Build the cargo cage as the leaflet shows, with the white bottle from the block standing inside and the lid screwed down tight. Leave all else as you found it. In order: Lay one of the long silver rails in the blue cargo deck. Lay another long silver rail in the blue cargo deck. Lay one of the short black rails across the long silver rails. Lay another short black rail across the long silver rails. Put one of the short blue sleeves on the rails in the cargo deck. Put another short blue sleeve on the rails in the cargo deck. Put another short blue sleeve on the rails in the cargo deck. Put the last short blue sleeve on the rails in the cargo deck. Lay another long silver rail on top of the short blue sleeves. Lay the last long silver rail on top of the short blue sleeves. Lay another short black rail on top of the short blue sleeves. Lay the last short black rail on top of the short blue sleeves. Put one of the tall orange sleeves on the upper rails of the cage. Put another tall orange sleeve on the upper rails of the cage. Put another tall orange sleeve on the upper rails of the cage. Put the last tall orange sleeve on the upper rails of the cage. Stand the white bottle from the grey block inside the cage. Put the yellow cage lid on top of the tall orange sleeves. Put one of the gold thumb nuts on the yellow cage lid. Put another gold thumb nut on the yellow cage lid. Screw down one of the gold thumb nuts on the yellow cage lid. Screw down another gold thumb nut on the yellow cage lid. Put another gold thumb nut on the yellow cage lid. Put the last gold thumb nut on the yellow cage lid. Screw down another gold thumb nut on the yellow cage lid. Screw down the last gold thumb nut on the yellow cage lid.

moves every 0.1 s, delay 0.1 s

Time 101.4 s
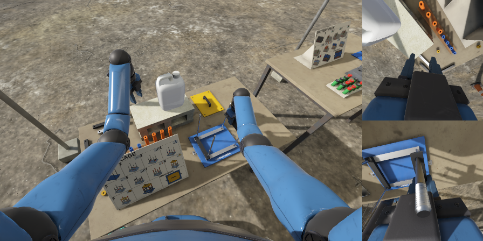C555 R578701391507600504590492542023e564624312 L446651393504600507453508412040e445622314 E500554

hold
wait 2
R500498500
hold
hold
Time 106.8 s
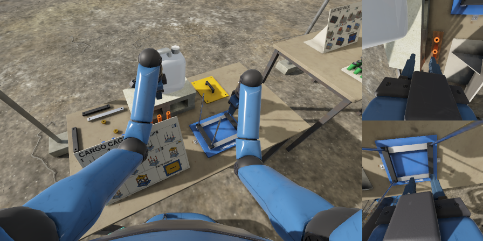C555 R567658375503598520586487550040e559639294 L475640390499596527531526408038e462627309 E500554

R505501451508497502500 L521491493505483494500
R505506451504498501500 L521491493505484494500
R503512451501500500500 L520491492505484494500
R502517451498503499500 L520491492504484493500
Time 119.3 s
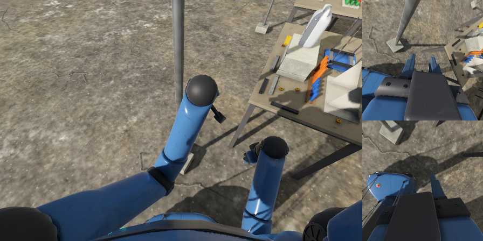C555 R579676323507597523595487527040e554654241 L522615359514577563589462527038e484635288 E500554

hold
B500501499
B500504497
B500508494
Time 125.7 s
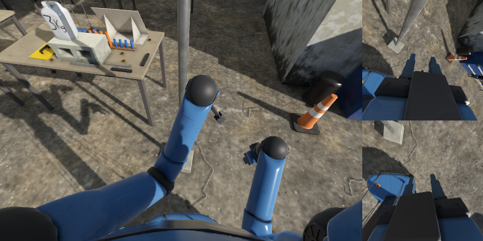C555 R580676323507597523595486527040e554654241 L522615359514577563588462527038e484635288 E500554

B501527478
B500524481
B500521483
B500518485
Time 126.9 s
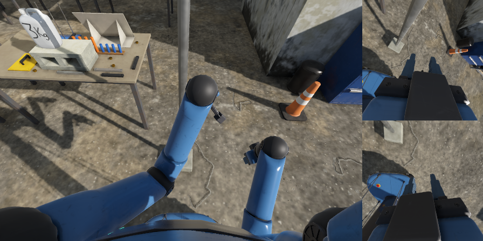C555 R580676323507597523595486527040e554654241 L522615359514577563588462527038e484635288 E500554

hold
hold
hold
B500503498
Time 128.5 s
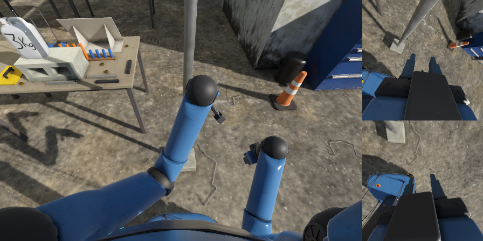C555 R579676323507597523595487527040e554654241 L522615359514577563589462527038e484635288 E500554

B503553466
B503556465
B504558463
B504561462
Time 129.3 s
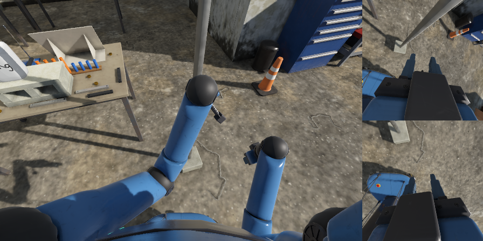C555 R579676323507597523595487527040e554654241 L522615359514577563589462527038e484635288 E500554

B505569456
B505571455
B505572455
B505572455
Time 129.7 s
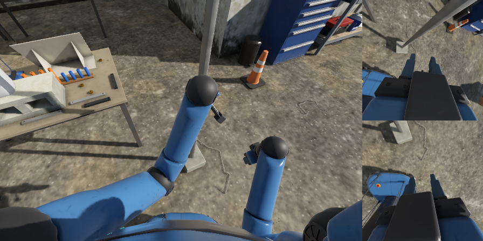C555 R579676323507597523595487527040e554654241 L522615359514577563589462527038e484635288 E500554

B505572455
B505573455
B505572455
B505571455
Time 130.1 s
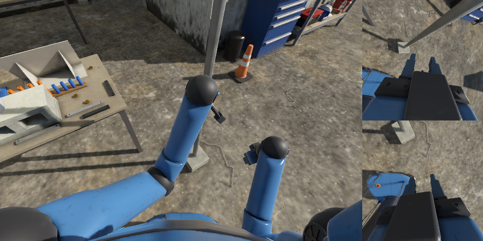C555 R579676323507597523595486527040e554654241 L522615359514577563589462527038e484635288 E500554

B505571456
B505570456
B505569457
B504567458
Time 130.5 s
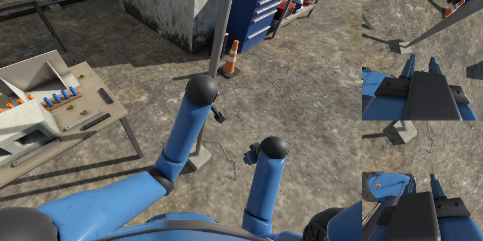C555 R579676323507597523595486527040e554654241 L522615359514577563589462527038e484635288 E500554

B504565459
B504563460
B504561462
B504559463
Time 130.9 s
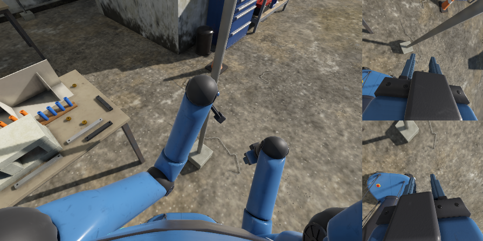C555 R580676323507597523595486527040e554654241 L522614359514577563588462527038e484635288 E500554

B504556465
B503553467
B503550469
B502547471
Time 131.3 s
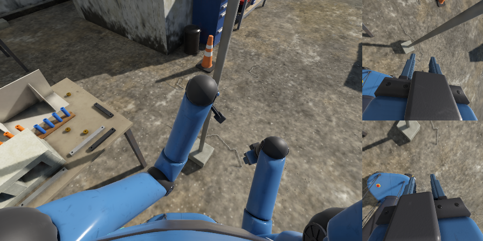C555 R580676323507597523595486527040e554654241 L522615359514577563588462527038e484635288 E500554

B502544473
B502540475
B502536477
B502532479
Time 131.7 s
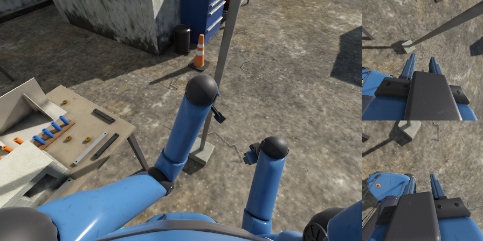C555 R580676323507597523595486527040e554654241 L522615359514577563588462527038e484635288 E500554

B502529482
B501525485
B500520487
B500516490
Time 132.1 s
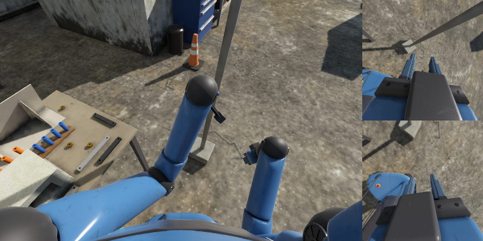C555 R580676323507597523595486527040e554654240 L522615359514577563588462527038e484635287 E500554

B501512492
B501508495
hold
hold
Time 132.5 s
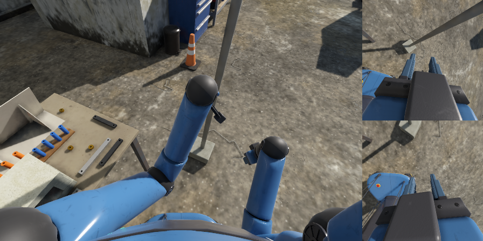C555 R580676323507597523595486527040e554654241 L522615359514577563588462527038e484635288 E500554

hold
hold
hold
hold
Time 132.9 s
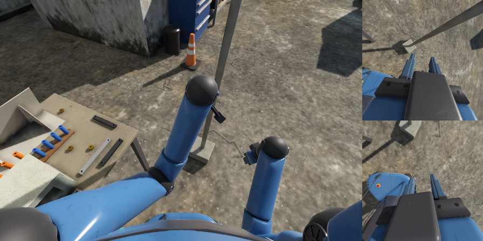C555 R579676323507597523595487527040e554654241 L522615359514577563589462527038e484635288 E500554

hold
hold
hold
B500500501
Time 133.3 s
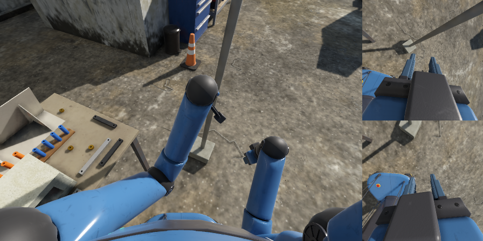C555 R579676323507597523595486527040e554654240 L522615359514577563589462527038e484635288 E500554

B503501506
B506502515
B509504524
B512505532
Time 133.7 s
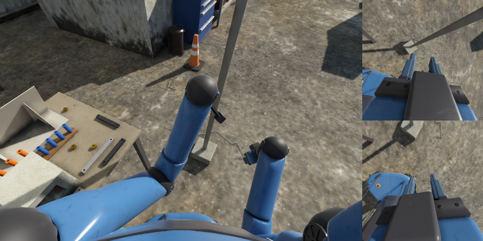C555 R579676323507597524595487527040e553654241 L522614360514577563589462527038e483635288 E500554

B516506540
B519507548
B521509555
B524510561
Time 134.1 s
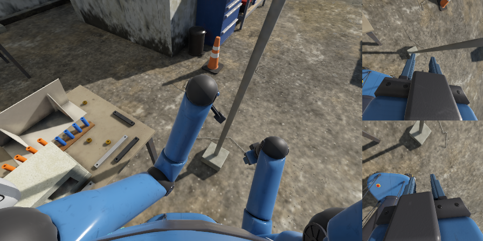C555 R579676323507597523595487527040e554654238 L522615359514577563589462527038e485635287 E500554

B526511566
B527511571
B528512575
B530513578
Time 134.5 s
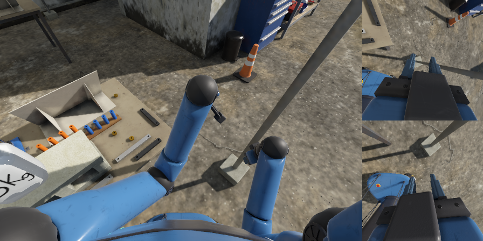C555 R579676322507597523595487527040e555654237 L522615359514577562589462527038e486635286 E500554

B530514579
B530513580
B531513581
B531513580
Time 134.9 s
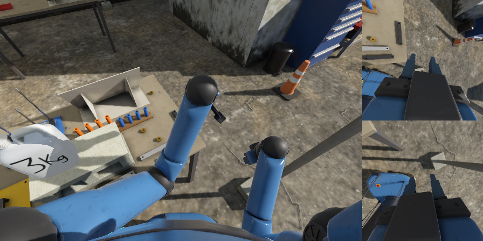C555 R579676322507597523595487527040e554654240 L522615359514577562589462527038e484635287 E500554

B530513578
B528512574
B527512570
B525511566
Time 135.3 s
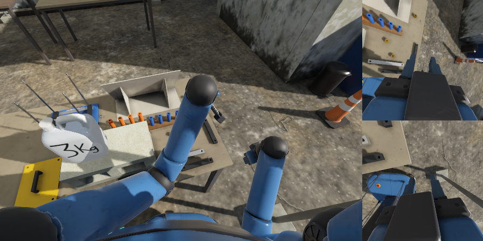C555 R579676322507597523595487527040e555654237 L522615359514577562589462527038e486635286 E500554

B523510561
B521508554
B518507547
B515506539
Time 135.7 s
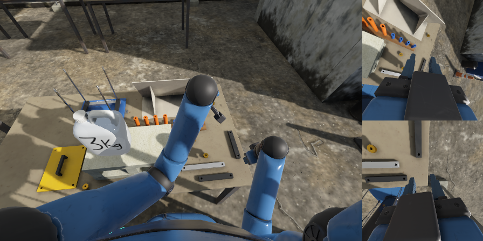C555 R580676322507597523595486527040e555654238 L522615359514577562588462527038e486635287 E500554

B512505531
B509503523
B506502515
hold
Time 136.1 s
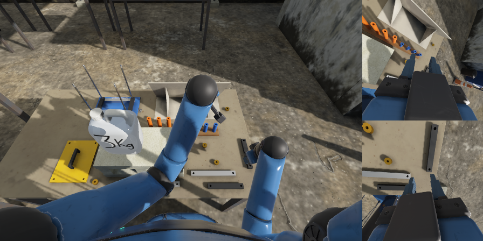C555 R580676322507597523595486527040e554654240 L522615359514577562588462527038e484635287 E500554

hold
hold
hold
hold
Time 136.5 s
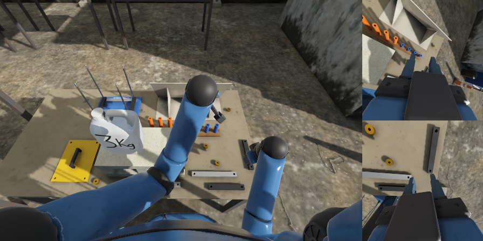C555 R579676323507597523595487527040e554654241 L522615359514577563589462527038e484635288 E500554

hold
L503507505501499501500
L506515510501499503500
L508520513502499504500
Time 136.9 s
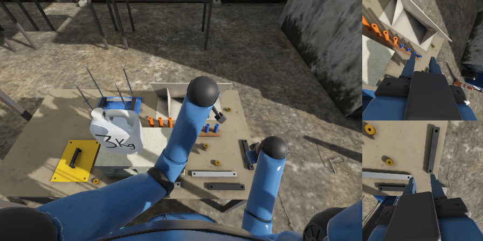C555 R579676323507597523595486527040e554654240 L523617361512577563589463528038e484635287 E500554

L509523514503499505500
L511529515503500506500
L511534516504500506500
L511538515505501507500
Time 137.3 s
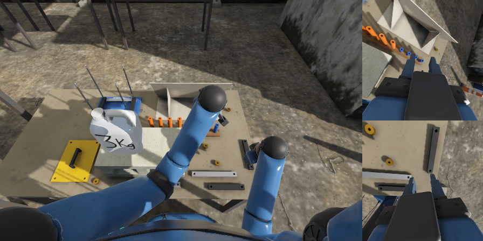C555 R579676323507597523595486527040e554654241 L527628367505575566591470527038e483637285 E500554

L512541513505502508500
L512543511505503508500
L511544509505504508500
L510544506505505508500
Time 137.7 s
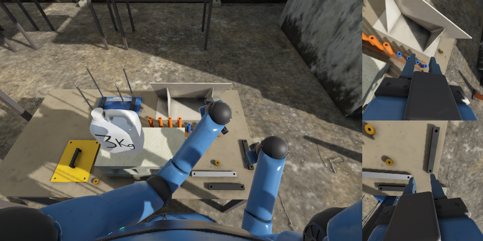C555 R579676323507597523595486527040e554654241 L532647373499570571595479522038e482639280 E500554

L509545503504506508500
L508543500504506507500
L508542498504507507500
L508538496503507506500
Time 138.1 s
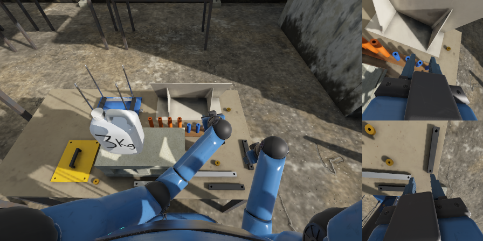C555 R579676323507597523595486527040e554654241 L536666374497565576599490513038e481642277 E500554

L506533495502507505500
L504528495501506504500
L503523495501505503500
L503518496501504503500
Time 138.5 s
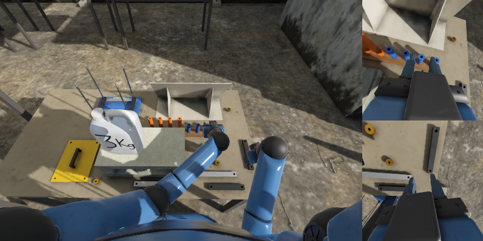C555 R579676323507597523595486527040e554654241 L538680373499563578600497504038e480643274 E500554

L502514496501503502500
L502508497500502501500
L501505498500501501500
L500502500
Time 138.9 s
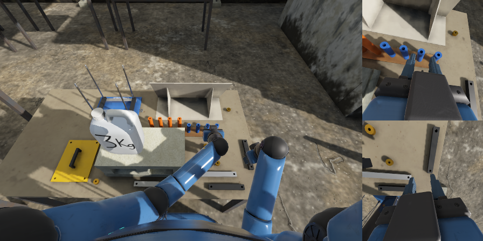C555 R579676323507597523595486527040e554654241 L540686371500562578600500499038e479644273 E500554

hold
hold
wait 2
L498504504
L497509509500501500500
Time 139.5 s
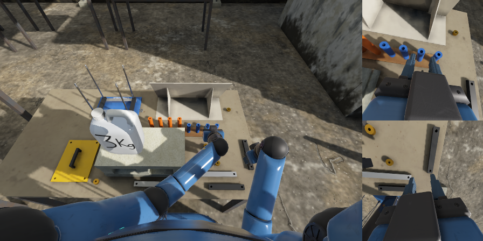C555 R579676323507597523595486527040e554654241 L539686371500562578600500499038e479644273 E500554

L497513514
L498515516
L498514515500500499500
L499512512
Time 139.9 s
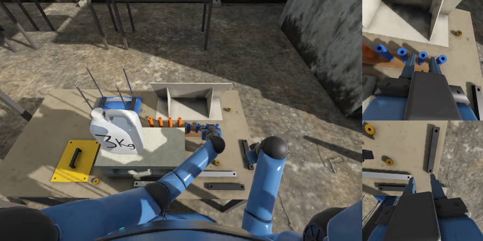C555 R579676323507597523595486527040e554654241 L538691377501562578600500499038e481642276 E500554

L500508508
L500505505
hold
hold
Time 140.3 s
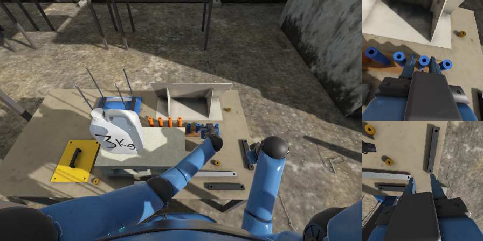C555 R579676323507597523595486527040e554654241 L538695381501562578600500499038e482640280 E500554

L500500500500500500462
hold
hold
hold
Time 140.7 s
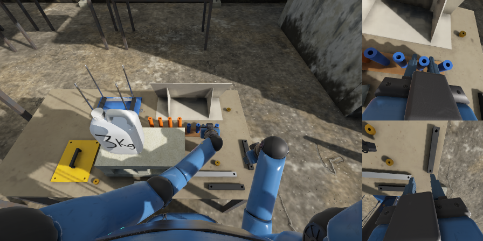C555 R579676323507597523595486527040e554654241 L538696381501562578600500499024e483639280 E500554

hold
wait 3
L500489500
L500478500
L500471500
